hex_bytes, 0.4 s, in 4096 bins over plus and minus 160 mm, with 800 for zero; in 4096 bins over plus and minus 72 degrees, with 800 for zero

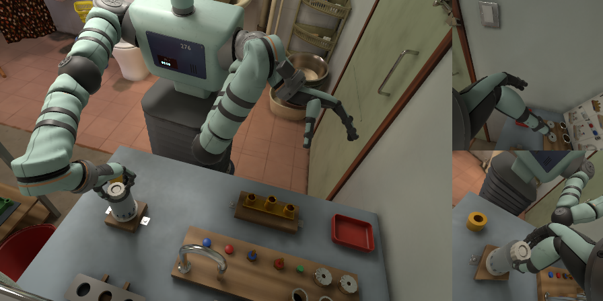R -219 547 337, 0 100 0, 68 0 74, 38, tips 14 13 105, 18 64 106, 3 63 105. L 230 335 340, 23 60 -76, -97 5 -26, 81, tips 13 10 103, 18 -89 104, 3 -89 105. Base. Camera 689, 6 75 66, 100 -9 0

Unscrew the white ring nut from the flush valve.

81880D8087FB804AA36B57F67D98007F583680080183C8008018077FD800800800000800800800800800800800800800800800800
